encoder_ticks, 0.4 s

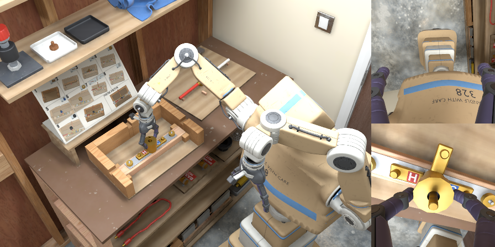R joints -19 130 -6 103 -51 29 -83, 313 -537 110, 0 0 -100, -92 -38 0, 50, tips 0 -33 146, 0 34 146. L joints 170 -11 -124 76 -67 86 -100, 280 44 396, 0 0 -100, 0 -100 0, 126, tips 0 75 146, 0 -74 147. Torso joints 487. Base. Camera 793 502 1446, -37 -57 -74, -81 58 -4
1831,3531,1979,3223,1473,2383,1102,50,0,-33,146,0,34,146,3982,1919,636,2909,1291,3032,912,126,0,75,146,0,-74,147,487,0,0,2048

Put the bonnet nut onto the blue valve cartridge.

1825,3529,1981,3224,1476,2378,1105,36,0,-10,139,0,0,135,3982,1919,636,2908,1291,3032,912,126,0,75,146,0,-74,147,487,0,0,2048
